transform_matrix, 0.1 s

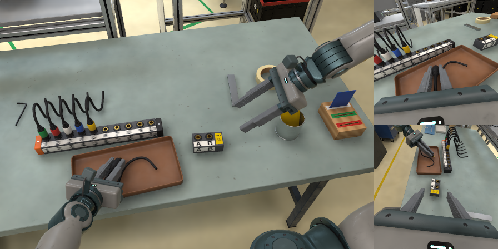R 489 147 137, 12 70 -71, 99 -16 0, 75. L 488 509 30, 78 -37 -50, -42 -91 0, 20. Camera -13 423 811, 60 -14 -79, -24 -97 -1
right matrix: 0.115 0.987 0.116 0.489 0.697 -0.163 0.699 0.147 0.708 0.001 -0.706 0.137; gripper: 0.075
left matrix: 0.455 -0.422 0.785 0.488 -0.210 -0.907 -0.365 0.509 0.865 0.001 -0.501 0.030; gripper: 0.020

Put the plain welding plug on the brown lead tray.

right matrix: 0.114 0.987 0.116 0.489 0.697 -0.163 0.699 0.147 0.708 0.001 -0.706 0.138
left matrix: 0.457 -0.422 0.783 0.487 -0.211 -0.906 -0.366 0.509 0.864 0.002 -0.503 0.027; gripper: 0.000
